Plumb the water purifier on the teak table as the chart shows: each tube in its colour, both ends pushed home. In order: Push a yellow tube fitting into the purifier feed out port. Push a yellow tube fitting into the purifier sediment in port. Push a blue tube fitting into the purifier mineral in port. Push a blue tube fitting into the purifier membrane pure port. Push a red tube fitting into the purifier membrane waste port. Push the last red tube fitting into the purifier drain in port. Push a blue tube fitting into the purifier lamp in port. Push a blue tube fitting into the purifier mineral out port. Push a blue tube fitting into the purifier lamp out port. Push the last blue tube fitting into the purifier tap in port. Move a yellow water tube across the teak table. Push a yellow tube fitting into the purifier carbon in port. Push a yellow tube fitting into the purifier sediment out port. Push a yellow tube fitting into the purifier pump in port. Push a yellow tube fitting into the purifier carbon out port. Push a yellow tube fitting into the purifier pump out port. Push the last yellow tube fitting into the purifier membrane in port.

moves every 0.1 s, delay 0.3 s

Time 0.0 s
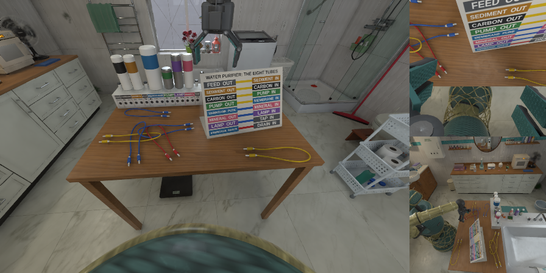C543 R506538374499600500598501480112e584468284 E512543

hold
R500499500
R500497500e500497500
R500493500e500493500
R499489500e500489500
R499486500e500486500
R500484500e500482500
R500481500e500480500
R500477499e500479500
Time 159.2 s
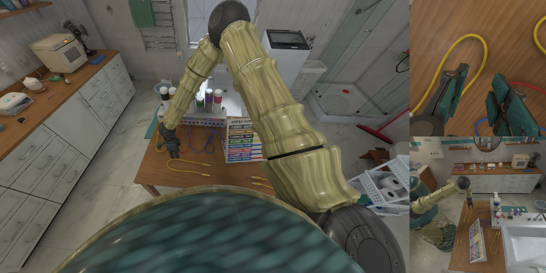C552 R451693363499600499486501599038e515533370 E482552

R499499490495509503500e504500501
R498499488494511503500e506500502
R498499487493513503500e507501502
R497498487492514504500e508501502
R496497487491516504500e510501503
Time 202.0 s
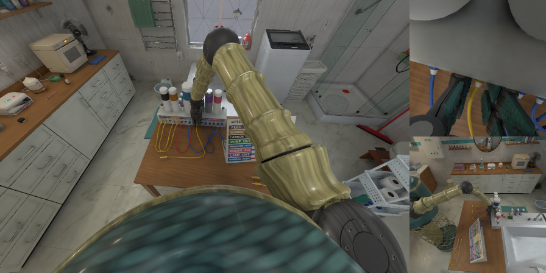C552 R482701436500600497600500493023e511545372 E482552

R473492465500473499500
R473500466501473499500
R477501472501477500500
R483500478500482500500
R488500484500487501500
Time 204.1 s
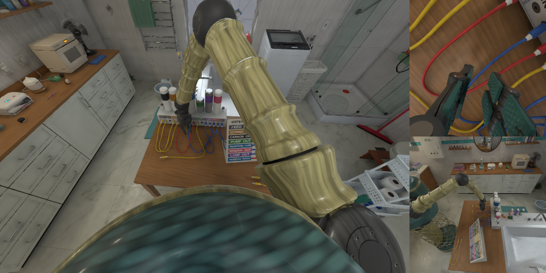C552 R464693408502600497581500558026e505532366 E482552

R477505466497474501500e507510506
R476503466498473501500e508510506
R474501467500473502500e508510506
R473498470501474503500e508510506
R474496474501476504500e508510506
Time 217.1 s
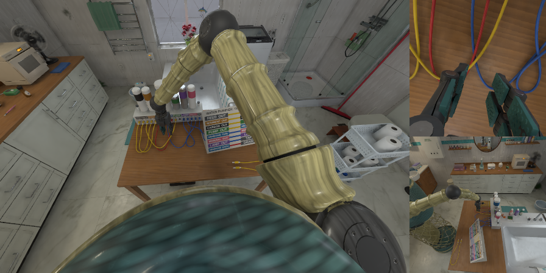C552 R437685401502600498600498501039e511539371 E482552

R525503487498491500500e539511511
R525502487498491500500e541512510
R524499488499490500500e541512509
R523498489500490501500e540511507
R521497490501491501500e540511505
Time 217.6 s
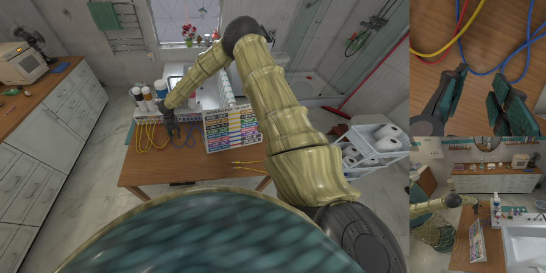C552 R450686394504600495598497517039e531544377 E482552

R518497491502492501500e538513504
R516496494502493502500e535513503
R514495496502493502500e531509501
R512495496502494501500e526507500
R510495497502496501500e522508500
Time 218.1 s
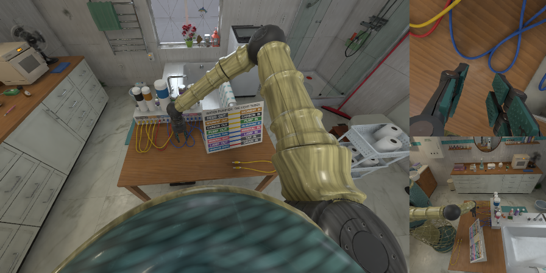C552 R461685389502600498594499533039e552550380 E482552

R507496498501497501500e517507500
R504498499501498501500e510505500
R502499500
hold
hold
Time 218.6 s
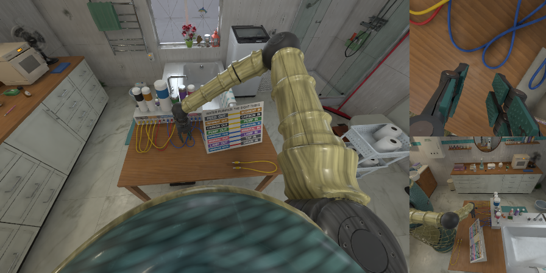C552 R466683388499600501591500541039e563554380 E482552

R500500499
hold
hold
R501500499
hold
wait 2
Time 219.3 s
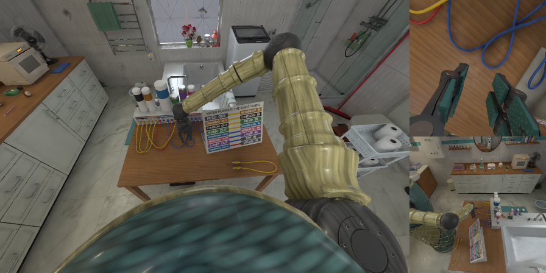C552 R467683388499600501591500541039e563554380 E482552

R507500496500497500500
R516500493500494500500
R525500490500491500500
R532501487500488500500e530496494
R541503483500485500500e538499492
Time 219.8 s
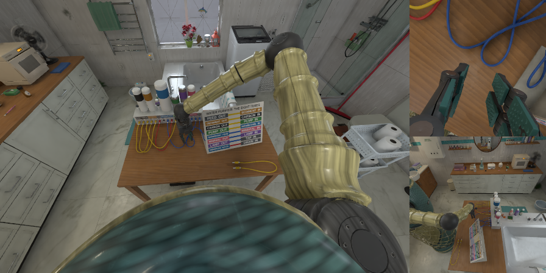C552 R471683386499600501589500545039e567553379 E482552

R548504482500482500500e545498489
R552504483500481500500e545496487
R552506483500481500500e546498485
R552506485500481499500e546499483
R553507486500481499500e547500480
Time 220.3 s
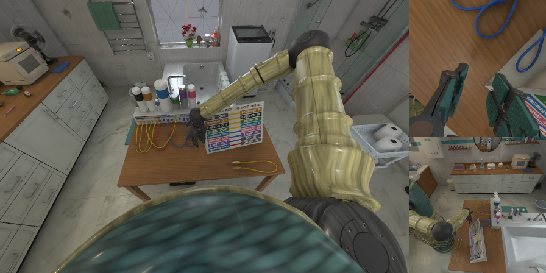C552 R494684378498600502572500569039e587551375 E482552

R553507486500481500500e545498478
R554507485500481500500e546500475
R553507485500481499500e544500474
R553508485499481499500e544502471
R553507486499481499500e544502468
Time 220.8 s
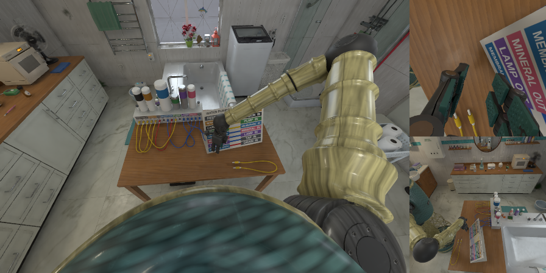C552 R523688370497600502543500590039e614550363 E482552

R552508486500482499500e543503466
R548514487500483499500e535506471
R540521489500486499500e525509479
R524523494500491499500e509511493
R510522498
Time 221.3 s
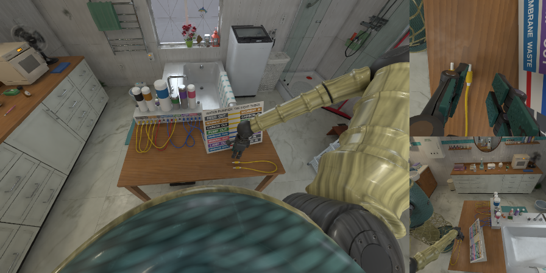C552 R551694363496600500509500600039e638552346 E482552

R502513500
hold
R499499499500500500500
hold
R499501500500499500487
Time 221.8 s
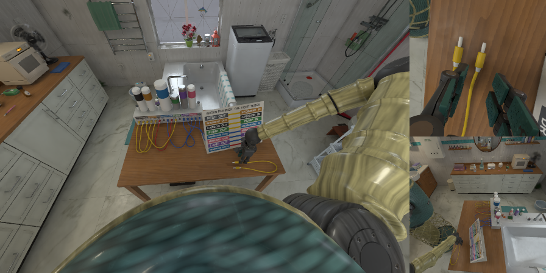C552 R558702362497600500501500600039e640556345 E482552

R494509499500497500500
R490516497500495500500
R492520498500496500500
R497519499
R500513499
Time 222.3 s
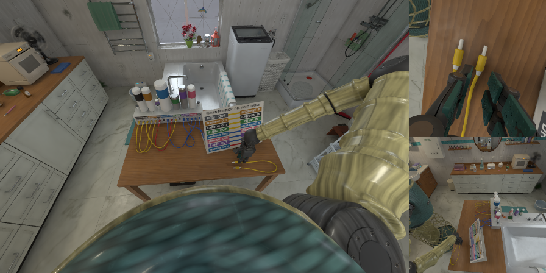C552 R556706361496600500496500600026e636558349 E482552

R501506499500500500500
R500501500
hold
R500501500500500500490
R500501500500500500474
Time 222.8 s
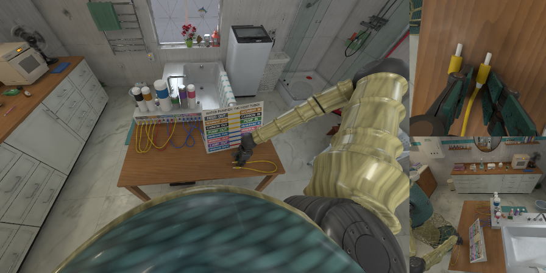C552 R555712361497600499495500600026e632561353 E482552

hold
hold
hold
hold
R499489500
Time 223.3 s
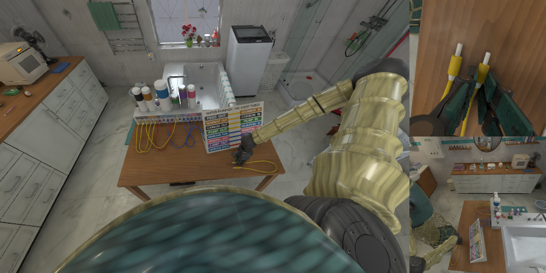C552 R555712361497600499495500600012e632561353 E482552

R499476500e512487488
R497461500e515480483
R494452499e513475482
R487448500e509471485
R481449501e503472490
R478449501e499473493
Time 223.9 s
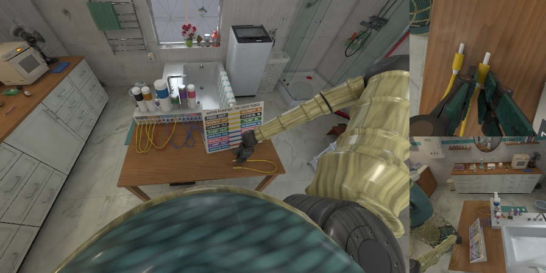C552 R554700361496600500495500600012e638553346 E482552

R478449501
R478449500
R477448501e495472494
R477449501500500500500e495475493
R477449501e493474494
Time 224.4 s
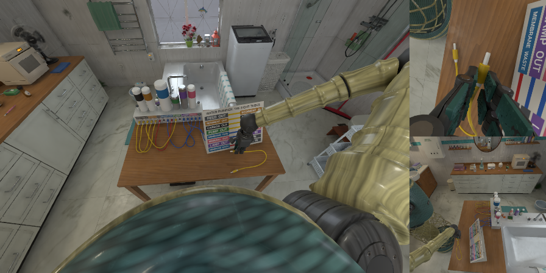C552 R545672361497600500495500600012e638538340 E482552

R477449501e491473495
R476449501e490473495
R476449502e490473494
R476449502e488473494
R477449502e487474495
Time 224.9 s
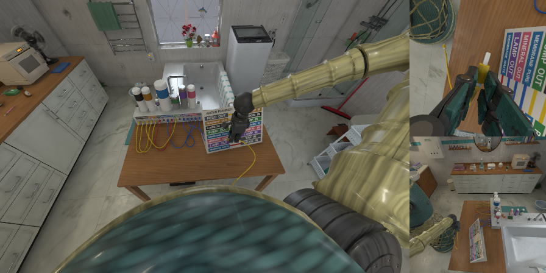C552 R533644361496600500495500600012e635524337 E482552

R476449502e487475495
R476450502e486476495
R476450502e486476494
R476450501e485476494
R475450502500501500500e483476495
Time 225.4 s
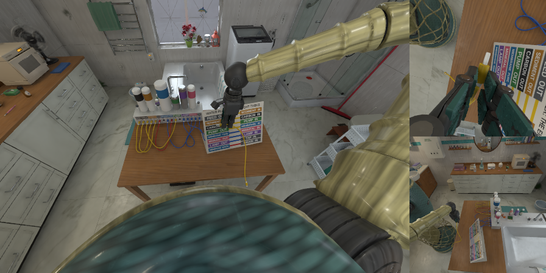C552 R521617362497600500494500600012e628510333 E482552

R471454502499503500500
R465459502499505500500
R457468501500509500500
R450477501500513500500e452472507
R446487501500515500500e446475510
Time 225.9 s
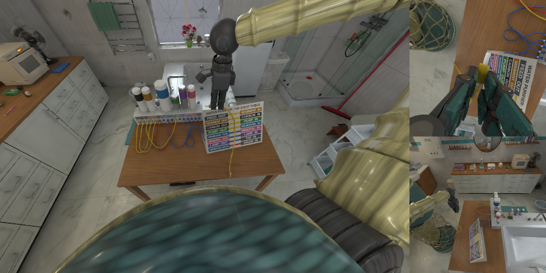C552 R506590363497600500498500600012e616495331 E482552

R445495501500517500500e443477509
R445498500500518500500e441479507
R445498500500518501500e442482504
R445498500500518501500e442484502
R445498500501518501500e442487501
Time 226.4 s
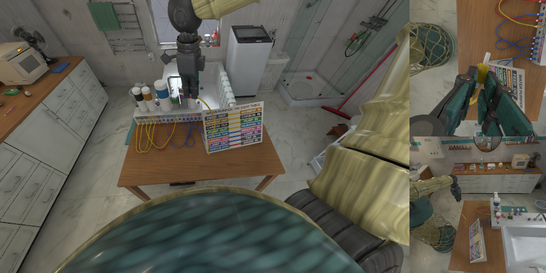C552 R479581363498600500524501597012e586481335 E482552

R446498500501518500500e443490499
R446499500500518500500
R447502502500518501500
R450507506500518501500
R461520514500518501500e453508505
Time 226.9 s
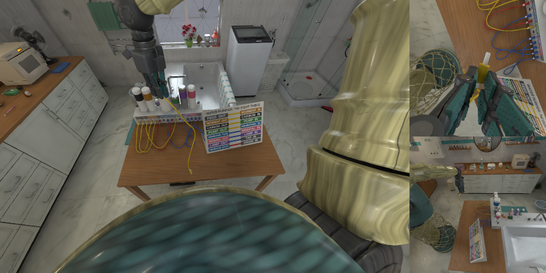C552 R449580363499600500555500583012e553474335 E482552

R474533522500517501500e462515512
R491542527500513501500e475518516
R504546529501509500500e485519518
R510546529501508500500
R512546528501507500500
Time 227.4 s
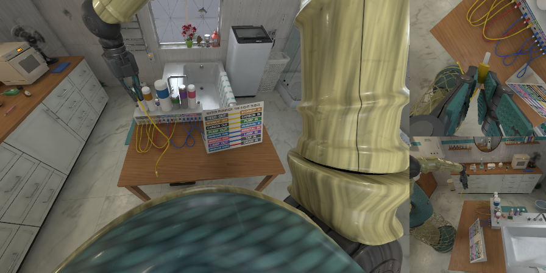C552 R428591369499600500579501561012e529479338 E482552

R512547529501507500500
R512548529500507500500e493525521
R512547530500507500500e494527522
R513547530501507500500e493528520
R512547529501508500500e492529519
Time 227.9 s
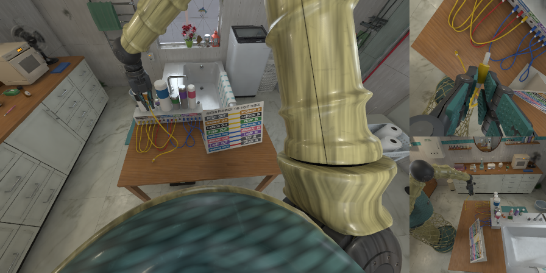C552 R432616385500600500587500549012e523492348 E482552

R512547528501507500500e492529519
R511546529501507500500e493530519
R512547529501507500500
R513548529501507500500
R512547528501507500500
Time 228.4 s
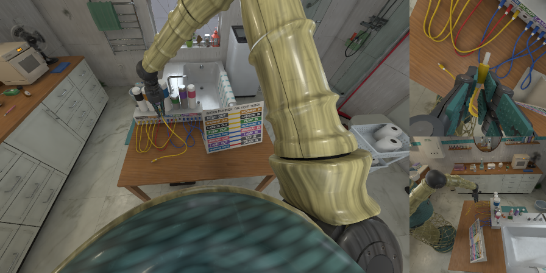C552 R437641400500600500593500537012e519508359 E482552

R512547528500507500500e496539517
R512547529500507500500e498541517
R513548529501508500500e498542516
R513547529501507500500
R512546528501506500500
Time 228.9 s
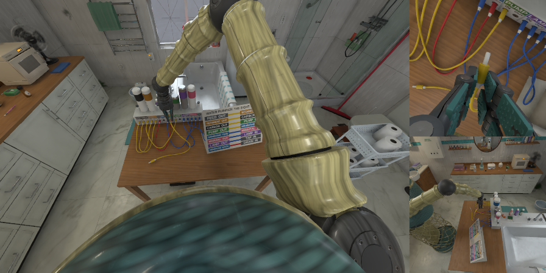C552 R442666416500600499597500524012e515529369 E482552

R510545527501506500500
R508544524501505500500
R506540521501503500500e497543507
R504532517e499536505
R503524512e499527503
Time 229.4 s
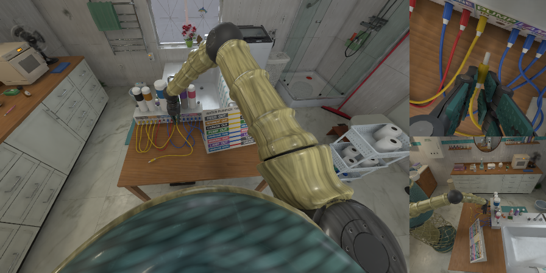C552 R447691430500600499599500511012e512553375 E482552

R502512506
hold
R501500500
R501500500
hold
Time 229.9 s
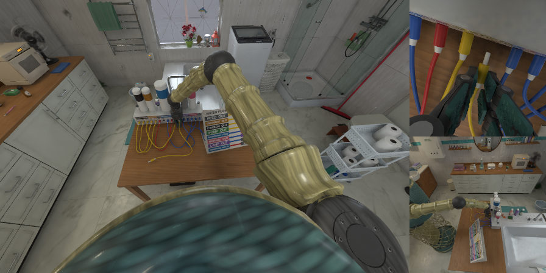C552 R447705437500600500600500510012e512565376 E482552

hold
hold
hold
hold
R500500501
hold
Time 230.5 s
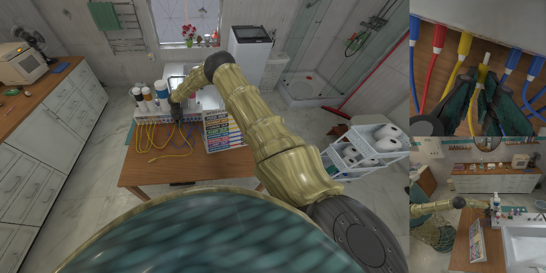C552 R447704437500600500600500510012e512565376 E482552

hold
R500499499
hold
hold
R499499504
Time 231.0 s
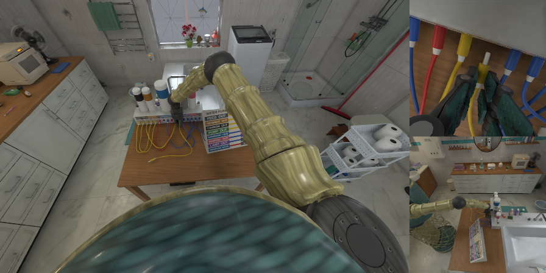C552 R448705437500600500600500510012e512565376 E482552

R499499508
R499500510
R499500512
R499500515
R498499517
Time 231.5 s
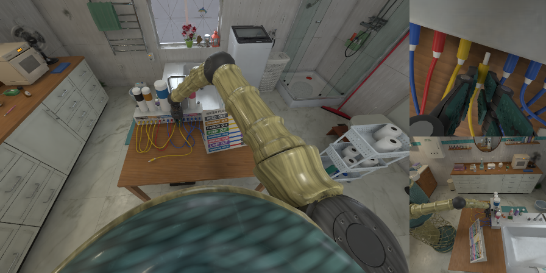C552 R447704440500600500600500510012e511568376 E482552

R499499514501500500500
R499500510
hold
hold
R499499502
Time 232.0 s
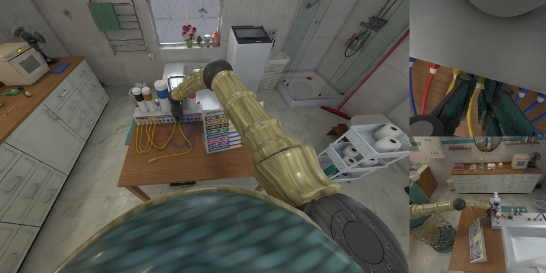C552 R447704445500600498600500509012e510573377 E482552

R500499499501500500510
hold
hold
hold
R500498499
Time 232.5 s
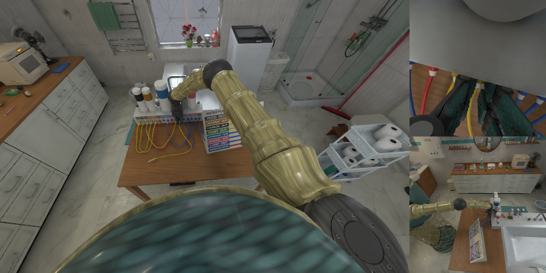C552 R447704445501600499600500509021e510571376 E482552

R500489498
R499478496500499500500
R496470489500494500500e508470499
R492469479500487500503
R486480467500476500500
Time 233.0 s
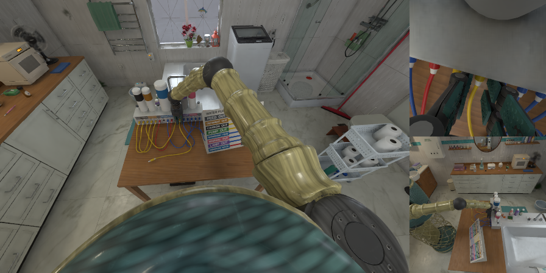C552 R447701444500600500600500510023e511566376 E482552

R480493457500468500500
R478501453500465500500
R477502453500464500504e496489496
R478501452500464500500e497492497
R479501452499464500500
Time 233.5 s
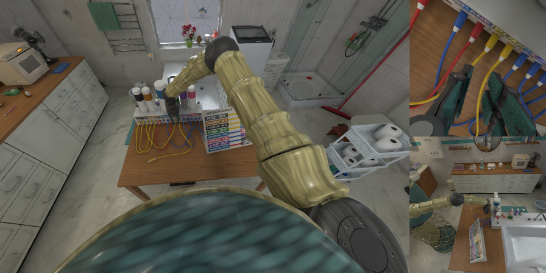C552 R440691428500600501588500548026e511551374 E482552

R478502452499464501500
R477502453500464501504
R477501453500464500500e490498496
R479501453499464500500
R479502452499464501503
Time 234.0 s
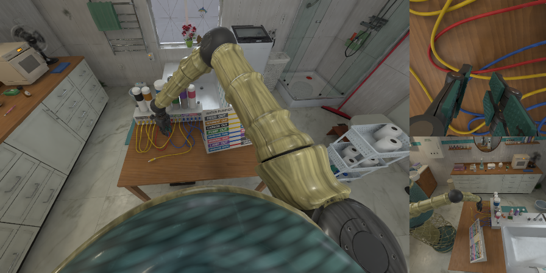C552 R428692401498600501537500593032e507547372 E482552

R478504453499465501504
R480510457499468500500e486512497
R483516464499473500500e487517498
R490521478500483501500e489518499
R497521491500493501500
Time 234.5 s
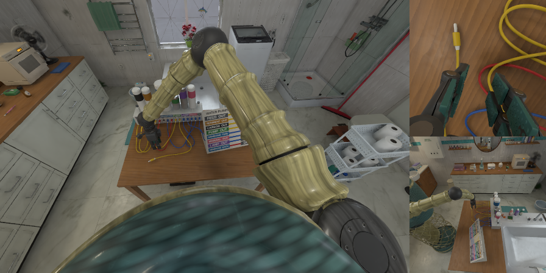C552 R417693376497600499470500595038e500549369 E482552

R499513498
hold
hold
hold
hold
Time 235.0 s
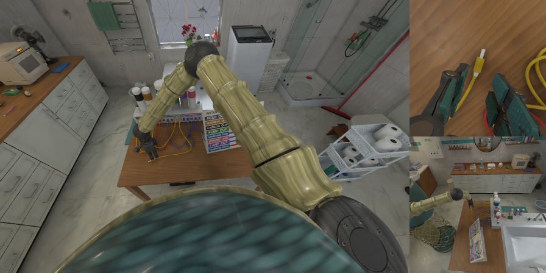C552 R413702367497600498450500587038e496555369 E482552

R501509498500500500488
R502519495
R501523496500501499500
R500520499
R500513500500500500500
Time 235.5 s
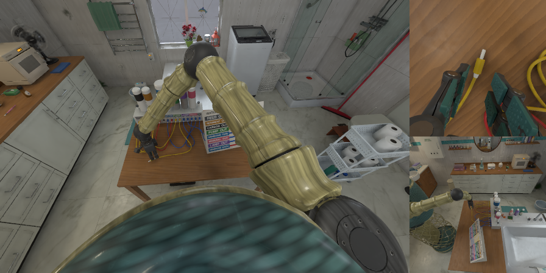C552 R414706366497600498450500587025e494558369 E482552

R500506499
R500502499
hold
R500501500500500500475
hold
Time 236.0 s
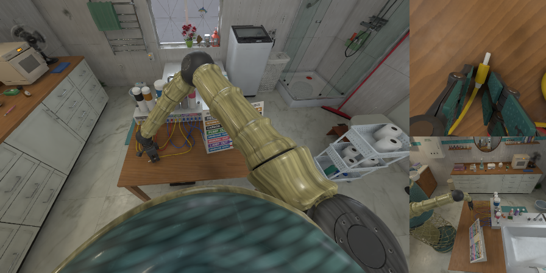C552 R414712366497600498451500587025e492562368 E482552

hold
hold
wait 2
R500490500e505495502
R499479502500501500500
R496468511500504500500
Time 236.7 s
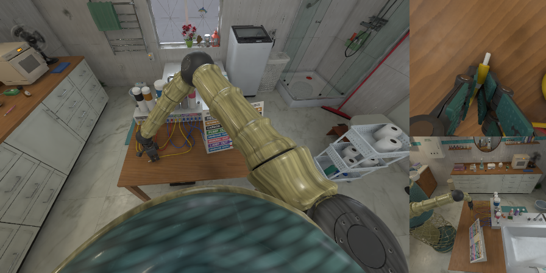C552 R414712366498600498451500587012e492562368 E482552

R493464520500510500500
R490473529500520500500e505490501
R488486535500529500500e499501500
R487494537500533500500e493506498
R487496537501534500500e489506496
